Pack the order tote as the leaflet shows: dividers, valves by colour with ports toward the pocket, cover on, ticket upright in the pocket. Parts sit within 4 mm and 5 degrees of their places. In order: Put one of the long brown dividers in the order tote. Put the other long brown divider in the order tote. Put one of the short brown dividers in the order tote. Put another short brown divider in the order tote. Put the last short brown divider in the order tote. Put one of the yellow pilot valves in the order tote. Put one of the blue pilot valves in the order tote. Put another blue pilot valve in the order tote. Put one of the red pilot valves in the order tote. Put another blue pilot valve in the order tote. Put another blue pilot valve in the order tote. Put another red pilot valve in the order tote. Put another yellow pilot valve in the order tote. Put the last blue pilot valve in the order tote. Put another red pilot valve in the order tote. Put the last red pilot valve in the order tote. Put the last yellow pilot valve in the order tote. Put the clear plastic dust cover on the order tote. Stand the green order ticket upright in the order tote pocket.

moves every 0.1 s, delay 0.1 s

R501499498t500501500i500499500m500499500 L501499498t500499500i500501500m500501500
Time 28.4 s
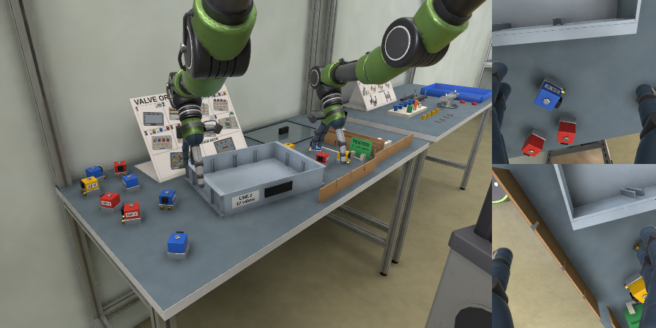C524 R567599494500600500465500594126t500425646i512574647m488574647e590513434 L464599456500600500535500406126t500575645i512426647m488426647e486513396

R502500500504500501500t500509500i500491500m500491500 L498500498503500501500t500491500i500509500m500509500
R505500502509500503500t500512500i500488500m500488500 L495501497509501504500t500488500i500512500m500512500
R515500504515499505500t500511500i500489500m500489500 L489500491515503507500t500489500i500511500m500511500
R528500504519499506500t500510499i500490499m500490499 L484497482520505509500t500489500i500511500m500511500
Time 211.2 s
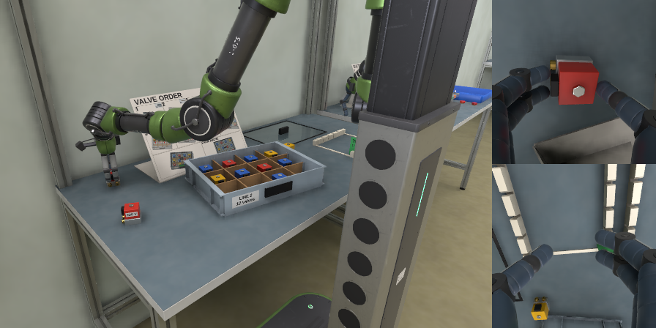C524 R613593584500600500568500427043t500469646i512530647m488530647e595564495 L388617495494599514464485592049t500533645i512467647m488466647e477554437

L500478501493538502500
L499481502491550502500
L499484501491554501500
L500484502492553500500
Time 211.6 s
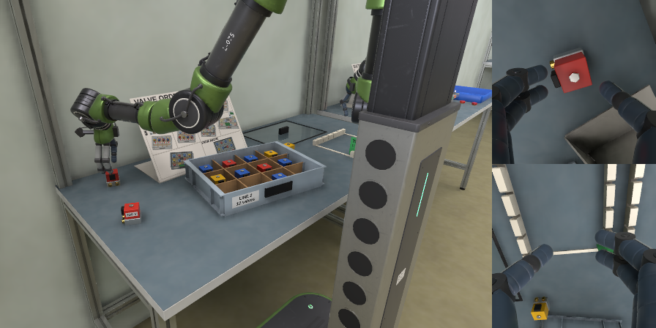C524 R613593584500600500568500427043t500469646i512530647m488530647e595564495 L388611495496600507514494599053t500536645i512465647m488465647e467548440

L500485501493549499500
L501486501495540498500
L501488500496530498500
L502492500497517498500
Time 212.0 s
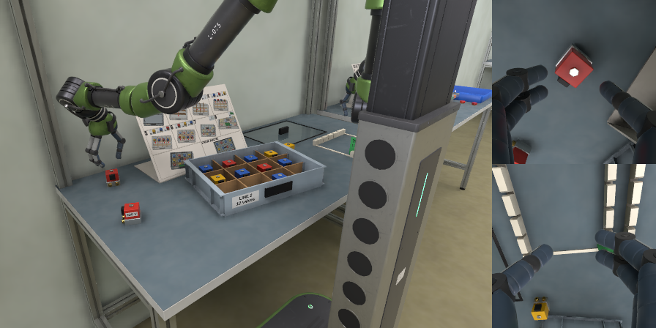C524 R613593584500600500568500427043t500469646i512530647m488530647e595564495 L388606495499600501560500580053t500536645i512465647m488465647e456539446

hold
L501498499
L501499499500500500500
hold
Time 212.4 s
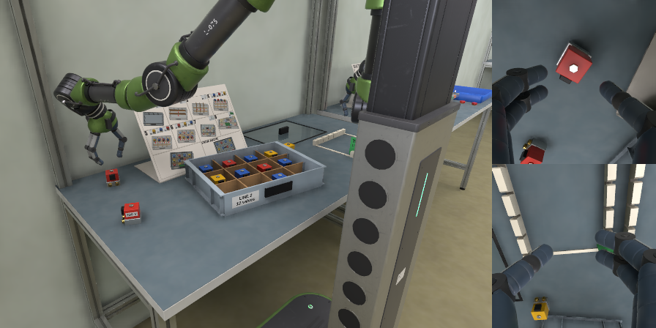C524 R613593584500600500568500427043t500469646i512530647m488530647e595564495 L388605495500600500565500576053t500536645i512465647m488465647e454537447

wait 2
L501505499
L501511499
L501517499
L501519499
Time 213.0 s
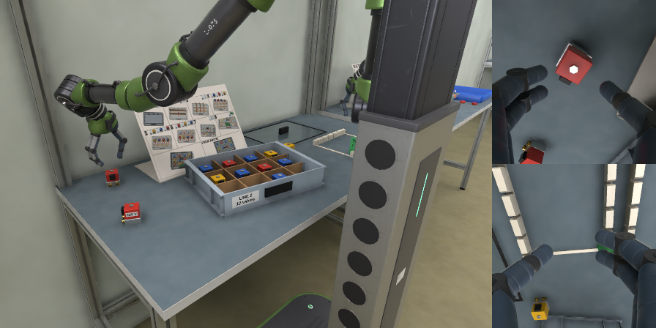C524 R613593584500600500568500427043t500469646i512530647m488530647e595564495 L388608495500600500565500576053t500536645i512465647m488465647e454536447

L501521499
L501521499
L501518499
L501513499
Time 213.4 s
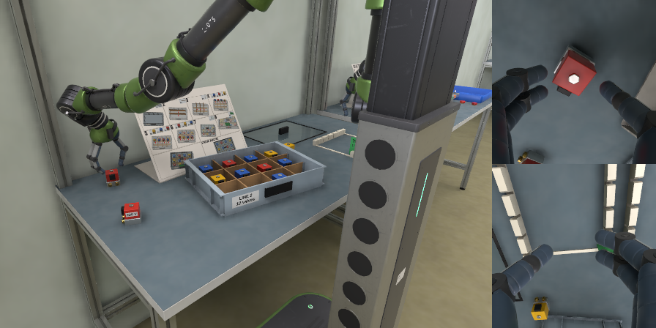C524 R613593584500600500568500427043t500469646i512530647m488530647e595564495 L388615495501600499565500576053t500536645i512465647m488465647e452534448

hold
hold
hold
hold
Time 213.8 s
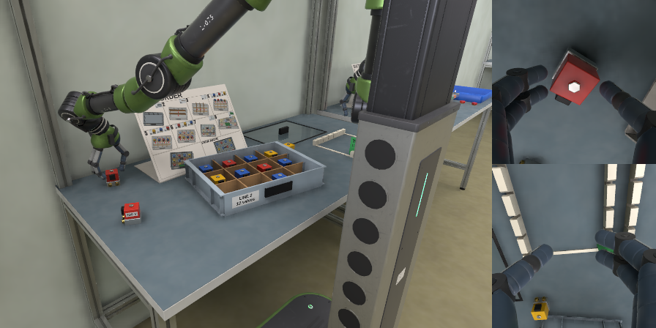C524 R613593584500600500568500427043t500469646i512530647m488530647e595564495 L388618495500600500565500576053t500536645i512465647m488465647e451533449

hold
hold
L502499500
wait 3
Lt500496500i500504500m500504500
Lt500495500i500505500m500505500
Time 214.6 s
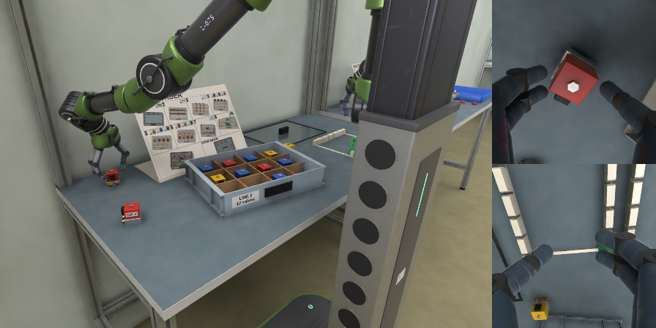C524 R613593584500600500568500427043t500469646i512530647m488530647e595564495 L388618495500600500565500576053t500535645i512465647m488466647e451533449

Li500505500m500505500
Lt500495500i500505500m500505500
Lt500496500i500505500m500501500
Lt500496500i500505500
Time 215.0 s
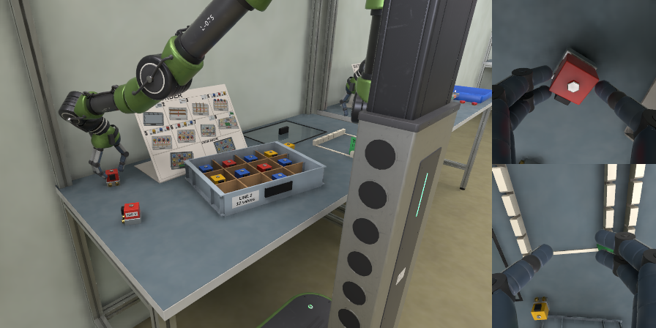C524 R613592584500600500568500427043t500469646i512530647m488530647e595564495 L388618495500600500565500576042t500529645i512471647m488470647e451533449

Lt500496500i500505500m500499500
Lt500501500i500505500
Li500505500
Lt500496499i500503499m500504499
Lt500489497i500507497m500508498
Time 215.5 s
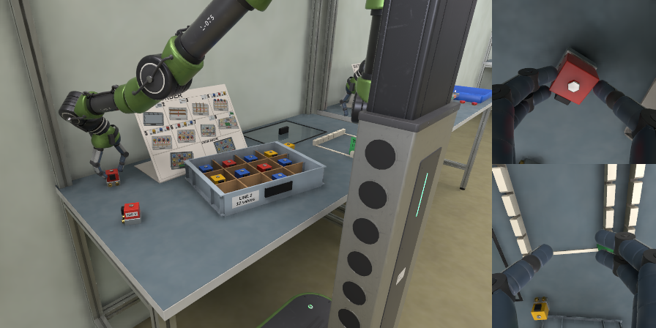C524 R613593584500600500568500427043t500469646i512530647m488530647e595564495 L388618495500600500565500576040t500529645i512476647m488469647e451533449

hold
L501496499t500492498i500506498
L501485499t500492498i500509498m500506499
L503471499t500490498i500510498m500507499
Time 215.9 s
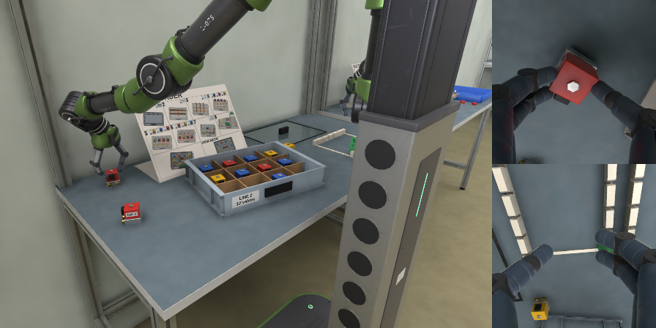C524 R613593584500600500568500427043t500469646i512530647m488530647e595564495 L388617495500600500565500576036t500526645i512475646m488471646e452534448

L512457498
L526449495501499500500t500488497i500512497m500509498
L547458491t500486496i500513496m500510498
L565473488i500514496m500511498
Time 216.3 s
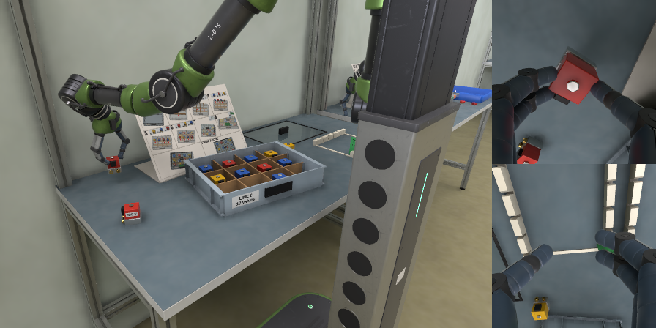C524 R613592584500600500568500427043t500469646i512530647m488530647e595564495 L395602494500600501565500576035t500526645i512476647m488472646e463545444

L576487487500499499500t500485495i500515495
L580493487500498499500
L581495488
L581496490500498498500
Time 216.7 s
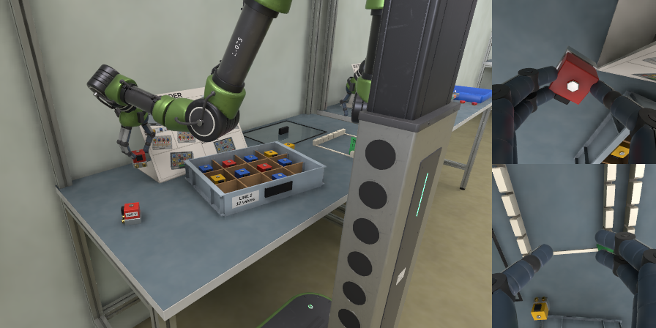C524 R613593584500600500568500427043t500469646i512530647m488530647e595564495 L422598490500600501563499577034t500525645i512476646m488473646e486558436

L581496491500498498500
L581496493500498498500
L581495494500498498500
L581495496500498498500
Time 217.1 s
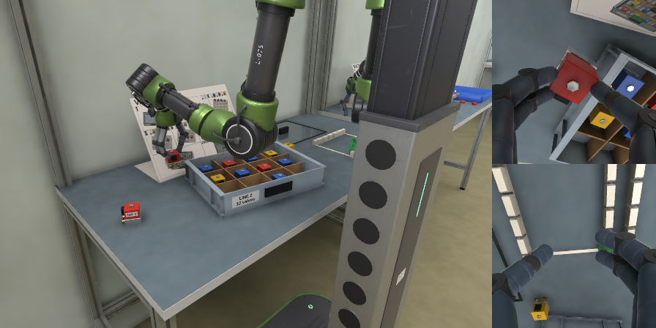C524 R613593584500600500568500427043t500469646i512530647m488530647e595564495 L449597487501600501561499579034t500525645i512476646m488473646e507563426

L581495498501498498500
L581496500501498498500
L581496502
L580496504501498499500
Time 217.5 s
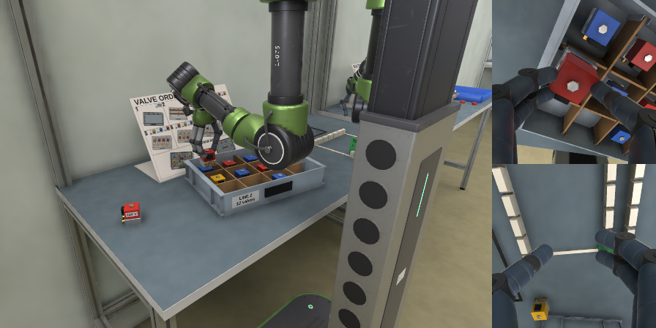C524 R613593584500600500568500427043t500469646i512530647m488530647e595564495 L480595487502600501559498580034t500525645i512476646m488473646e523563412

L580495506501498499500
L580495508501498498500
L580495510501498498500
L579496512501498498500
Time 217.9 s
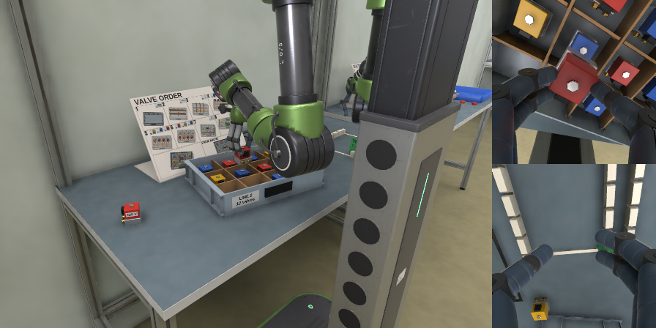C524 R613593584500600500568500427043t500469646i512530647m488530647e595564495 L504594489503600501558498582034t500525645i512476646m488473646e524560397

L579496513
L579496515501498498500
L576497515
L571500515
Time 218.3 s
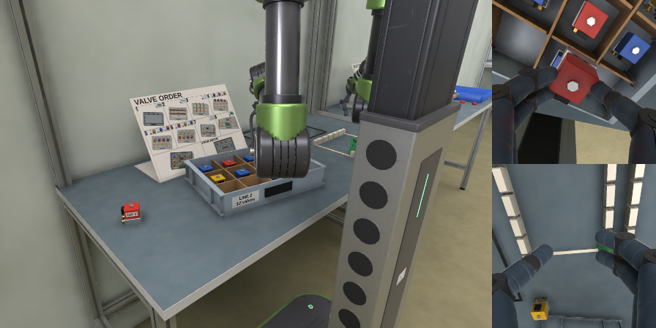C524 R613593584500600500568500427043t500469646i512530647m488530647e595564495 L531592494503600501556497583034t500525645i512476646m488473646e513560396

L555507511
L538514508
L520513504501499499500
hold
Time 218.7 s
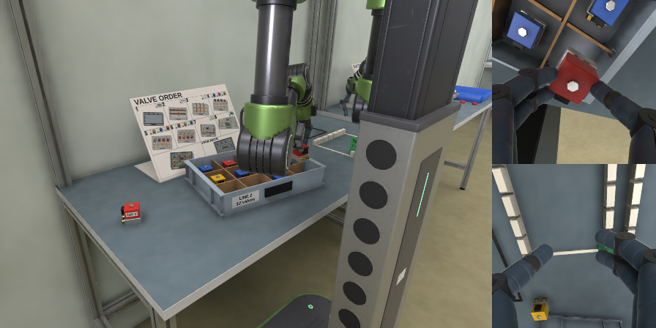C524 R613593584500600500568500427043t500469646i512530647m488530647e595564495 L546596497504600502555496583034t500525645i512476646m488473646e508562401

hold
hold
hold
hold
hold
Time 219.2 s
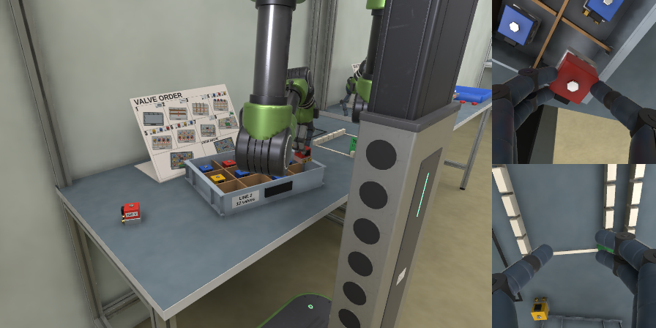C524 R613593584500600500568500427043t500469646i512530647m488530647e595564495 L547597497504600503555495584034t500525645i512476646m488473646e508562401

L500500499
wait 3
L501504499499500499500
L501510498
L501517498499500499500
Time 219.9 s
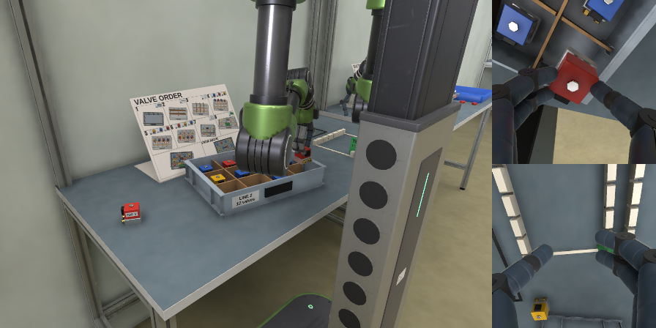C524 R613593584500600500568500427043t500469646i512530647m488530647e595564495 L547598497505600502555496584034t500525645i512476646m488473646e508562401

L501522498
L501525498
L500526499
L500526499
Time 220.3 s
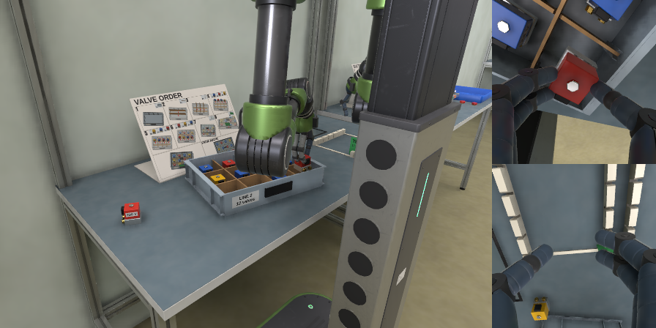C524 R613593584500600500568500427043t500469646i512530647m488530647e595564495 L547607497505600501555496584034t500525645i512476646m488473646e508561400

L500525499
L500521499
L500516499
L500511499
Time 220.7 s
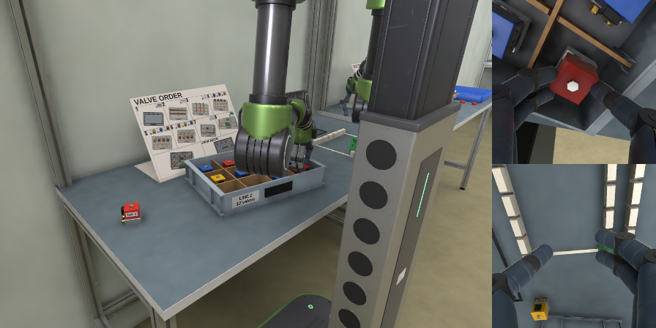C524 R613593584500600500568500427043t500469646i512530647m488530647e595564495 L547614497505600501555496584034t500525645i512476646m488473646e508561399

L500507499
hold
hold
hold
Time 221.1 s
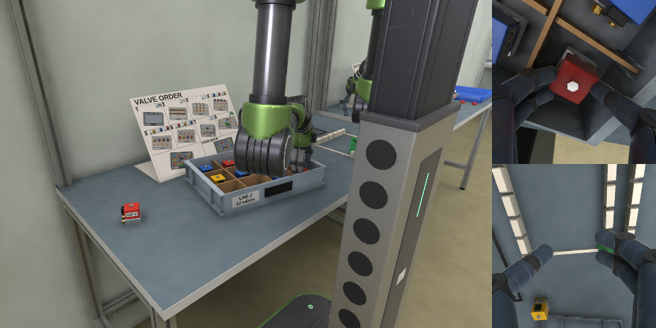C524 R613593584500600500568500427043t500469646i512530647m488530647e595564495 L547616497505600501555496584034t500525645i512476646m488473646e508561399

Lt500489497i500511497m500508498
L500498499t500496499i500504499m500503499
Lt500501500i500499500m500499500
L500495499t500502500i500498500m500498500
L499485499t500503500i500497500m500497500
L495473497500499500500t500502500
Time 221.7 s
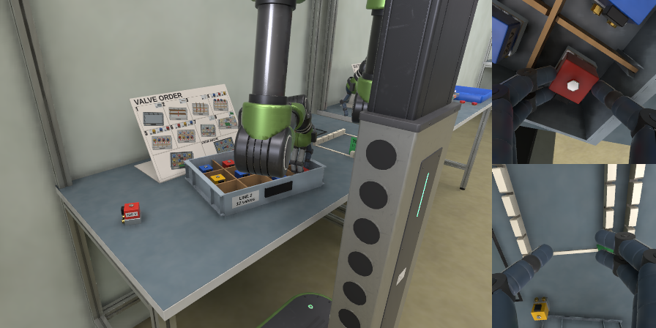C524 R613593584500600500568500427043t500469646i512530647m488530647e595564495 L547615497506600501555496584038t500527645i512473647m488471646e508561399

L478468489499498500500i500497500m500499500
L458470480499497501500t500501500
L441480472499496501500t500502500m500501500
L432490468500495501500t500502501
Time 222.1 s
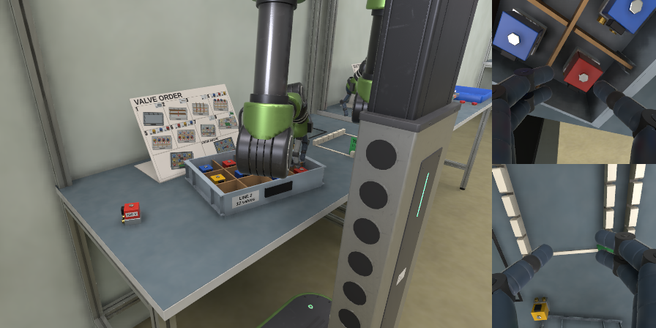C524 R613593584500600500568500427043t500469646i512530647m488530647e595564495 L536605492505600501552496585042t500529645i512471647m488470646e510559392

L428498467500494501500
L426500469499494502500
L425501474499493502500
L423501479499493502500
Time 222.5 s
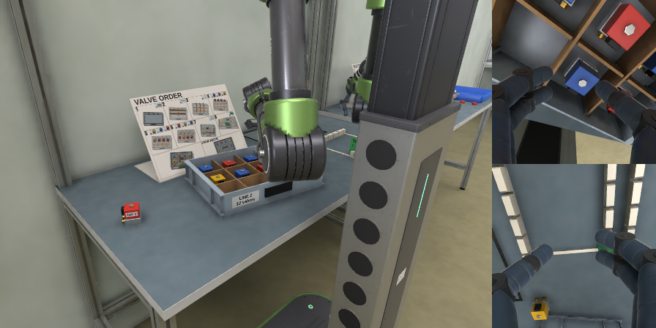C524 R613592583500600500568500427043t500469646i512530647m488530647e595564495 L514604483505600501547497588044t500531646i512470647m488470646e527556384

L421502483499493502500
L420501484499493502500
L420501481499493502500
L422501477499493502500
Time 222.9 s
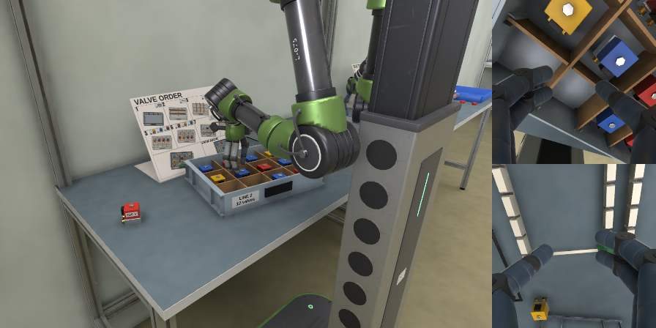C524 R613593584500600500568500427043t500469646i512530647m488530647e595564495 L487604477504600501539498592044t500531646i512470647m488470646e536559400

L425501469499493502500
L429501461499493502500
L434501453498493502500
L437501448498493502500
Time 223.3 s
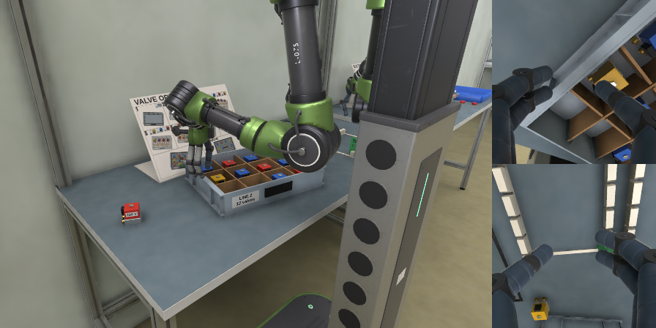C524 R613593584500600500568500427043t500469646i512530647m488530647e595564495 L462605467502600501531498595044t500531646i512470647m488470646e531562414

L437501449498493502500
L435501452499494501500
L435501459499494501500
L437500465499495501500
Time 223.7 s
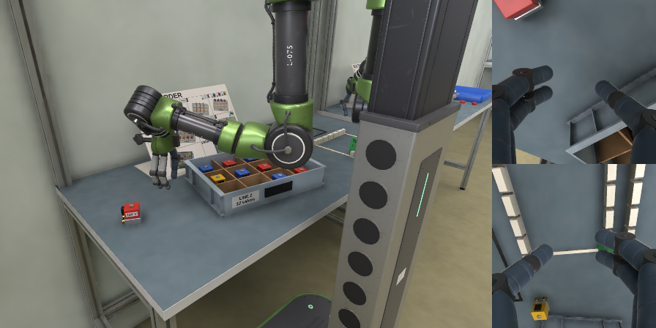C524 R613593584500600500568500427043t500469646i512530647m488530647e595564495 L440605450501600501524499597044t500531646i512470647m488470646e517564420

L447500473
L460499480499498501500
L478499488
hold
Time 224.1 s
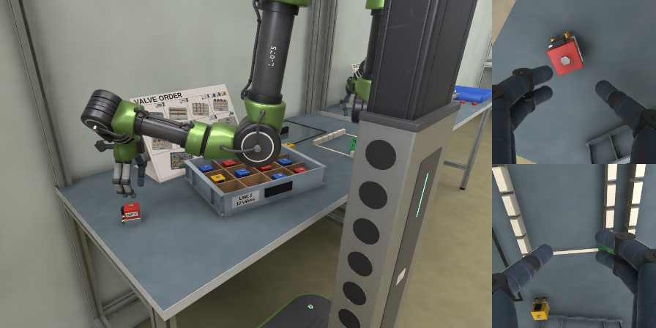C524 R613592584500600500568500427043t500469646i512530647m488530647e595564495 L422605442501600500520499598044t500531646i512470647m488470646e503563421

L498499498
hold
hold
hold
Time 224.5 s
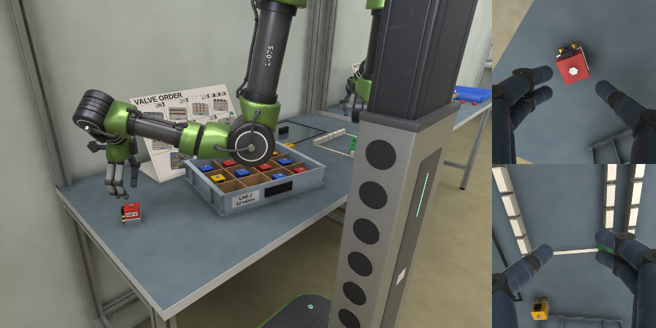C524 R613593584500600500568500427043t500469646i512530647m488530647e595564495 L421605441500600500520500598044t500531646i512470647m488470646e502563421

L501506500t500505500i500495500m500495500
L502512499
L502518499i500495500m500495500
L501521499
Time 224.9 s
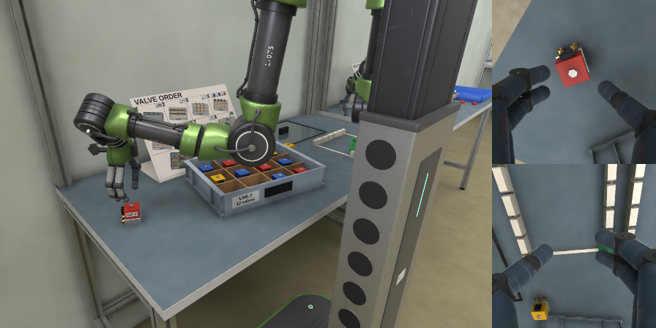C524 R613593584500600500568500427043t500469646i512530647m488530647e595564495 L421609441500600500520500598052t500535646i512466647m488466646e503563421

L501523499
L501522499
L501518499
L501513499
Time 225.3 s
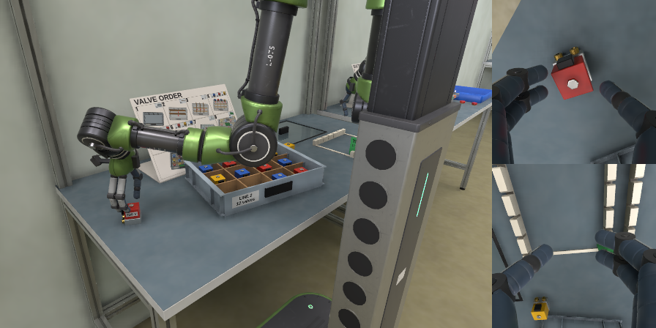C524 R613593584500600500568500427043t500469646i512530647m488530647e595564495 L421616441501600500520500598053t500536646i512465647m488465646e504563421

L500507499
hold
hold
L501500500
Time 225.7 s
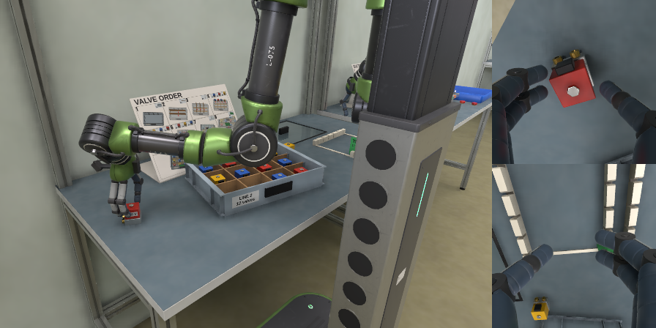C524 R613593584500600500568500427043t500469646i512530647m488530647e595564495 L421618441500600500520500598054t500536646i512465647m488465646e504563421

hold
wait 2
Lt500496500i500504500m500504500
L500499499t500495500i500505500m500505500
L500498499t500495500i500505500
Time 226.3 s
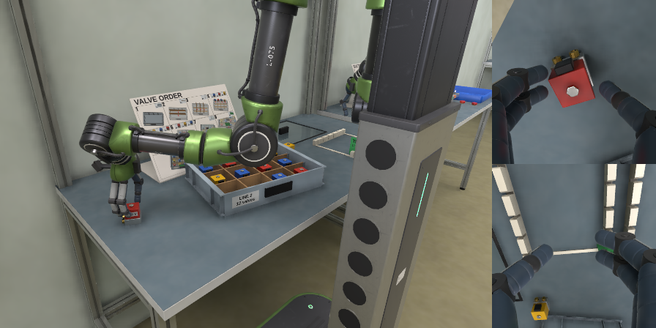C524 R613593584500600500568500427043t500469646i512530647m488530647e595564495 L421618441500600500520500598049t500533646i512467647m488468646e504563421

Lt500494500i500505500m500505500
Lt500494500i500505500m500505500
Lt500494500i500500499m500505500
Lt500499500i500499500m500505500
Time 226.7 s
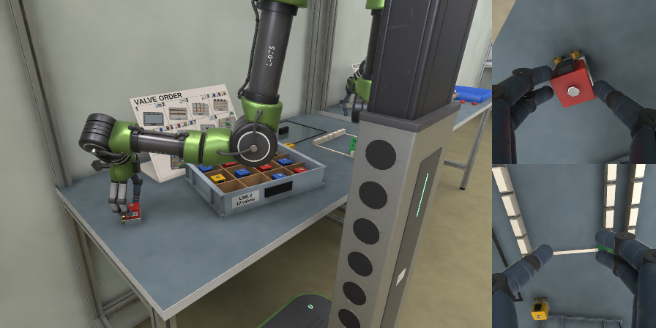C524 R613593584500600500568500427043t500469646i512530647m488530647e595564495 L421618441500600500520500598039t500528646i512470647m488473646e504563421

Lm500505500
Lt500496499i500503500m500502500
Lt500489497i500508499m500505499
L501498499500501500500i500508498m500506498
L503488499500506500500t500488496i500508498m500508497
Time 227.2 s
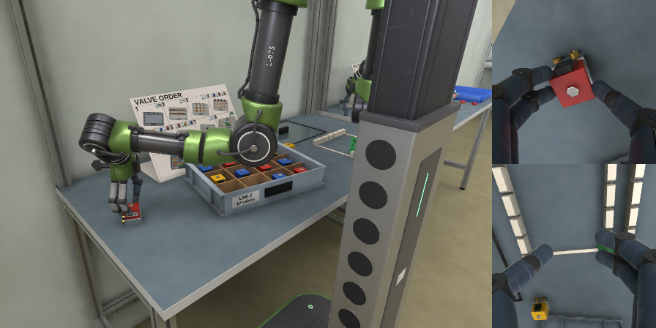C524 R613593584500600500568500427043t500469646i512530647m488530647e595564495 L421618441500600500520500598036t500525645i512471647m488474647e504563421

L507476496499514502500m500510497
L520469490499524513500t500489497i500508498m500511497
L533469484498533524500
L534476482494541531500t500488497i500509498m500512497
